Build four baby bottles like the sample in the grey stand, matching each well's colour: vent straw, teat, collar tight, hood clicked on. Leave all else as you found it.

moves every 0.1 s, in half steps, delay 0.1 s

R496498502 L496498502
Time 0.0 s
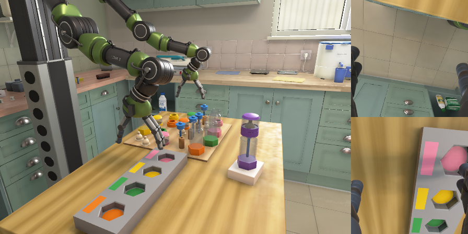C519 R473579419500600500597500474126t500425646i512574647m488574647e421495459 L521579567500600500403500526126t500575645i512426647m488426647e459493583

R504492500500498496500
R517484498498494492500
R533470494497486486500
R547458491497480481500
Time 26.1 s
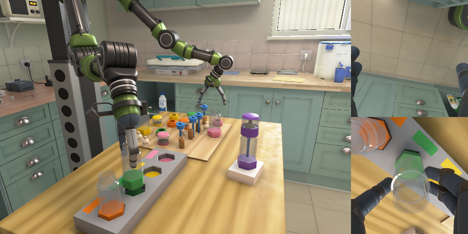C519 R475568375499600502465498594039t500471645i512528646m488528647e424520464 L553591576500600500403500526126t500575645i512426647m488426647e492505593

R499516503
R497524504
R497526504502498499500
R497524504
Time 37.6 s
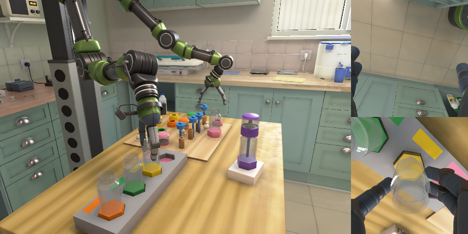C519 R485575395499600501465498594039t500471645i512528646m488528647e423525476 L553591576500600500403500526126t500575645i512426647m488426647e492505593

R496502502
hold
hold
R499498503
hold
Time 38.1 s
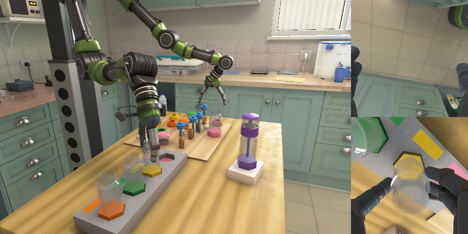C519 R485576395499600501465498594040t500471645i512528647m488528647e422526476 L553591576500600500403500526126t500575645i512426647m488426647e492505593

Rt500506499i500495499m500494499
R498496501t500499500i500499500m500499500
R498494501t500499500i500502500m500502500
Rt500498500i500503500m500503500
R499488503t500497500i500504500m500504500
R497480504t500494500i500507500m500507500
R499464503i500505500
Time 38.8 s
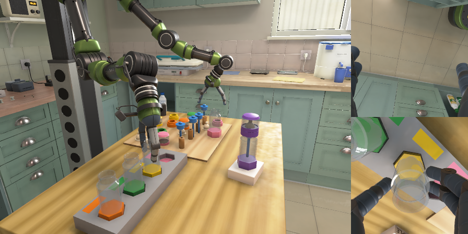C519 R485575395499600501465498594047t500468645i512531647m488531647e422525476 L553591576500600500403500526126t500575645i512426647m488426647e492505593

R500446504m500504500
R506434511
R515430524
R530438545
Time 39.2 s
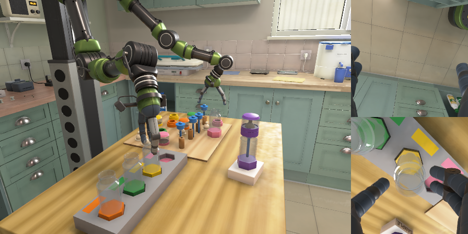C519 R485568396499600501465498594055t500463645i512535647m488536647e423525476 L553591576500600500403500526126t500575645i512426647m488426647e492505593

R548448567
R563464587
R571480598
R575492605499500498500
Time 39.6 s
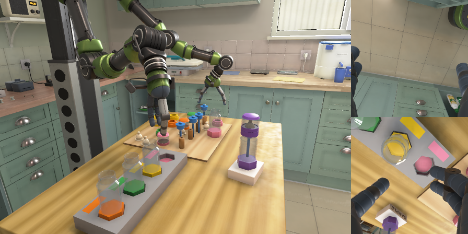C519 R494558407499600501465499594055t500463645i512535647m488536647e427525480 L553591576500600500403500526126t500575645i512426647m488426647e492505593

R576500607
R577502609t500499500i500502500m500501500
R577504609500498500500
R578504608i500501500
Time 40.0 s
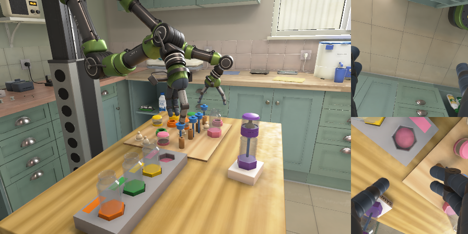C519 R506558423500600500465499594056t500463645i512536647m488536647e429526484 L553591576500600500403500526126t500575645i512426647m488426647e492505593

R578506608
R578506608
R578506608
R577506609
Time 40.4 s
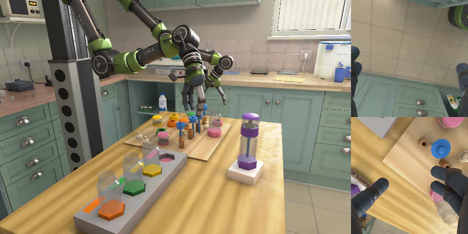C519 R519559441499600500464500593057t500463645i512537647m488537647e435524489 L553591576500600500403500526126t500575645i512426647m488426647e492505593

R576506607499500498500
R572506600
R564508589
R551510573502502499500
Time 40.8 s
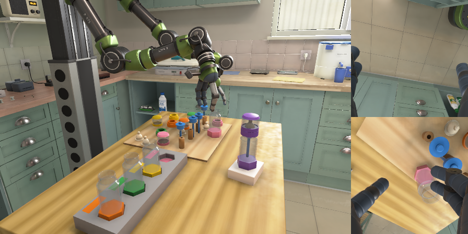C519 R534561461500600500464500593057t500463645i512537647m488537647e445520495 L553592576500600500403500526126t500575645i512426647m488426647e492505593

R538512557
R524510537
R512506519499500498500
hold
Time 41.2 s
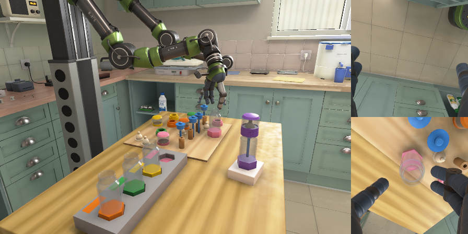C519 R541563471500600500465500594057t500463645i512537647m488537647e449518497 L553592576500600500403500526126t500575645i512426647m488426647e492505593

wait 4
R497498499
hold
hold
R496510500
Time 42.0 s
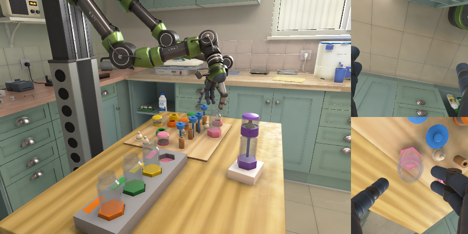C519 R541563471500600500465500594057t500463645i512537647m488537647e449518497 L553592576500600500403500526126t500575645i512426647m488426647e492505593

R496524500
R496540500
R497548499
R497552499
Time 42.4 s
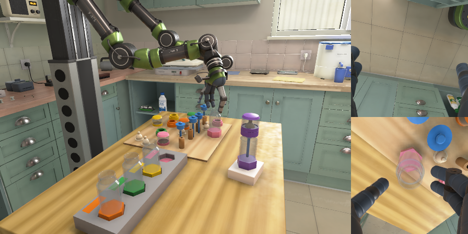C519 R541568471500600500465500594057t500463645i512537647m488537647e449518498 L553591576500600500403500526126t500575645i512426647m488426647e492505593

R497548499
R497540499
R498530501t500504500i500496500m500496500
R498518501t500505500i500495500m500495500
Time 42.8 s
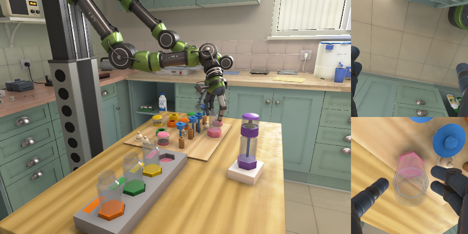C519 R541576470500600500465500594057t500463645i512537647m488537647e448518497 L553592576500600500403500526126t500575645i512426647m488426647e492505593

R498510501i500495500m500495500
Rt500505500i500495500m500494500
Rt500505500i500495500m500494500
Ri500495500m500494500
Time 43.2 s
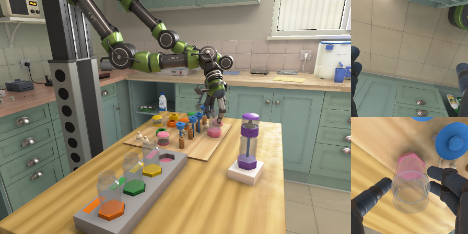C519 R541578470500600500465500594044t500469645i512530647m488530647e449518498 L553592576500600500403500526126t500575645i512426647m488426647e492505593

Rt500499500i500495500m500499500
Rt500499500i500498500
Rt500505499i500497499m500495499
R497494499t500512497i500494498m500491497
R497484499t500515496i500491497m500489497
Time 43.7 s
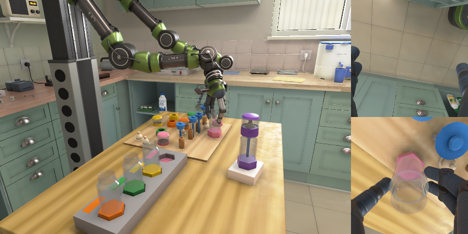C519 R541578470500600500465500594042t500468645i512528647m488529647e449518498 L553592576500600500403500526126t500575645i512426647m488426647e492505593

R497466499i500491498
R495446498500502500500t500513497m500489498
R488428490
R481418481500504500500
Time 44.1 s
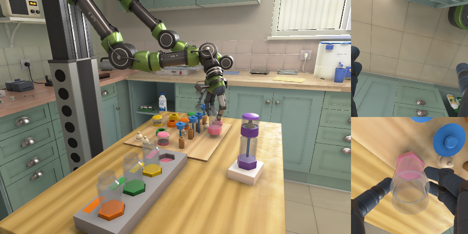C519 R541574470500600500465500594039t500471645i512527646m488528647e448518497 L553592576500600500403500526126t500575645i512426647m488426647e492505593

R469418466500506500500
R457426452501510502500
R446440438501514502500
R435454426503518501500
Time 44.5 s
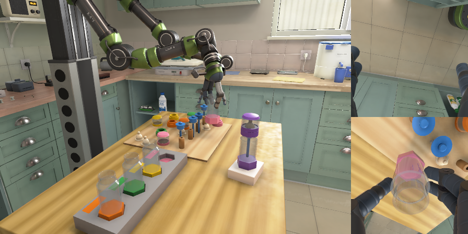C519 R536559464500600500469500595039t500471645i512527646m488528647e446520495 L553592576500600500403500526126t500575645i512426647m488426647e492505593

R426468417503520501500
R419480409500522500500
R414492403500522500500
R413500401500524500500
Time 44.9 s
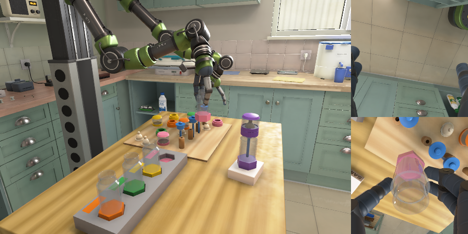C519 R525554452500600501479499598039t500471645i512527646m488528647e441522491 L553592576500600500403500526126t500575645i512426647m488426647e492505593

R412508399501526502500
R412512399501526502500
R413520401501526502500
R415526405500526500500
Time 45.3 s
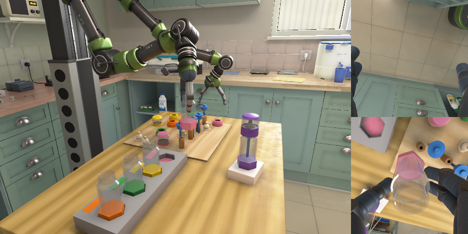C519 R511555434500600502494498600039t500471645i512527646m488528647e434524487 L553591576500600500403500526126t500575645i512426647m488426647e492505593

R422536414500524500500
R434544428500520500500
R452548446500514500500
R469546466498508501500
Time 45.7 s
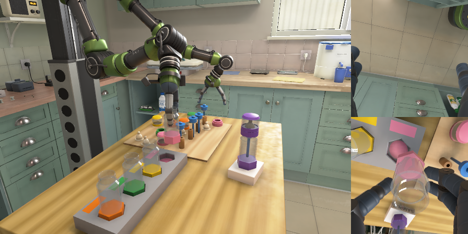C519 R498561419500600503508497600039t500471645i512527646m488528647e429525483 L553591576500600500403500526126t500575645i512426647m488426647e492505593

R483536484498504501500
hold
hold
hold
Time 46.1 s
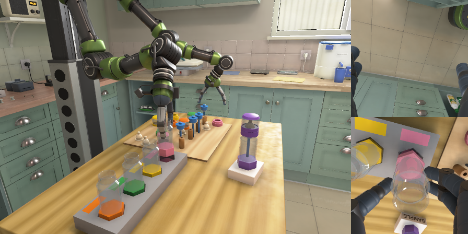C519 R494568414500600502512498599039t500471645i512527646m488528647e427526482 L553591576500600500403500526126t500575645i512426647m488426647e492505593

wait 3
R499498503
hold
hold
R499506503
R499516503501502497500
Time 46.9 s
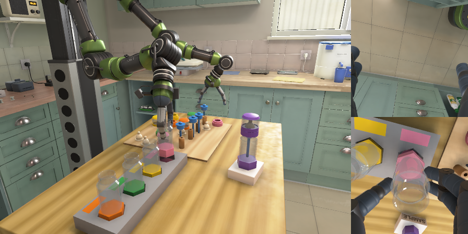C519 R494568415500600502512498599039t500471645i512527646m488528647e427526482 L553591576500600500403500526126t500575645i512426647m488426647e492505593

R497524504
R497526504
R496524502499500498500
R498522501
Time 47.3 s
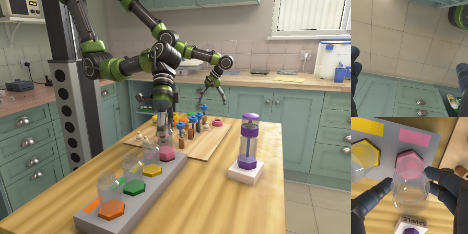C519 R494571415501600503512497599039t500471645i512527646m488528647e426526483 L553591576500600500403500526126t500575645i512426647m488426647e492505593

R498518501
R498512501
R498506501
hold
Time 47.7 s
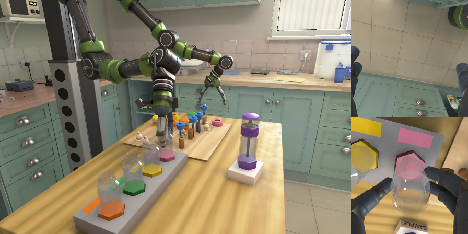C519 R494575415502600502512498599039t500471645i512527646m488528647e426526483 L553591576500600500403500526126t500575645i512426647m488426647e492505593

hold
R499498503
hold
hold
Rt500506499i500495499m500494499
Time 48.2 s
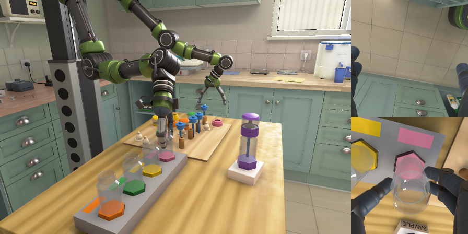C519 R494576415502600502512498599039t500471645i512527646m488528647e426526483 L553591576500600500403500526126t500575645i512426647m488426647e492505593

R498496501t500501500i500499500m500499500
R498494501t500499500i500502500m500501500
R498492501t500498500i500503500m500503500
R498482501t500497500i500504500m500504500
